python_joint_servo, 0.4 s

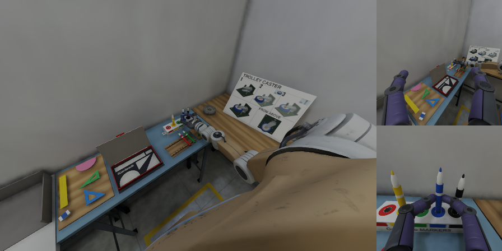R joints 13 14 5 63 -10 6 100, 593 -397 946, 99 0 -16, 0 -100 0, 8, tips 0 -13 145, 0 12 146. L joints -24 43 52 130 -59 30 157, 329 310 1227, 62 -78 -7, -78 -62 8, 126, tips 0 75 146, 0 -74 147. Torso joints 629. Base. Head -37 46. Camera 78 -47 1499, 56 -42 -72, -60 -80 0
right.servo_j([0.221, 0.245, 0.094, 1.098, -0.175, 0.103, 1.745])
right.gripper.move(0.008)
right.move_thumb(0.000, -0.013, 0.145)
right.move_index(0.000, 0.012, 0.146)
left.servo_j([-0.418, 0.744, 0.912, 2.272, -1.037, 0.529, 2.745])
left.gripper.move(0.126)
left.move_thumb(0.000, 0.075, 0.146)
left.move_index(0.000, -0.074, 0.147)
torso.move(0.629)
base.move(0.000, 0.000, 0.000)
head.move(-0.641, 0.802)

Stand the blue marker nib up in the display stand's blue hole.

right.servo_j([0.232, 0.242, 0.089, 1.050, -0.173, 0.138, 1.736])
right.gripper.move(0.011)
right.move_thumb(0.000, -0.015, 0.145)
right.move_index(0.000, 0.014, 0.146)
head.move(-0.640, 0.799)
